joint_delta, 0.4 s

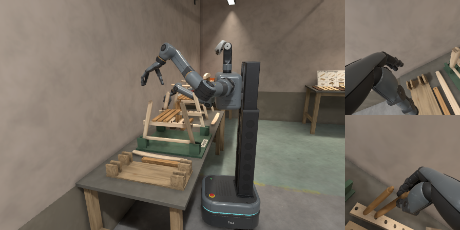R joints 14 34 14 97 28 -76 7, 596 -489 231, 7 -1 -100, 98 -19 7, 6, tips 16 34 123, 24 55 124, 6 58 123, -13 52 121. L joints 52 82 -11 119 81 -97 45, 529 295 549, 0 0 -100, -100 0 0, 96, tips 17 13 122, 29 -106 123, 6 -107 125, -18 -107 121. Torso joints 594. Base. Camera 201 1554 703, 16 -95 -27, -99 -16 -4

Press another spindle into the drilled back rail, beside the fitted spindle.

R502502501503502492502494t504521492i499486494m500492496r500500500 L499501501500501500500500
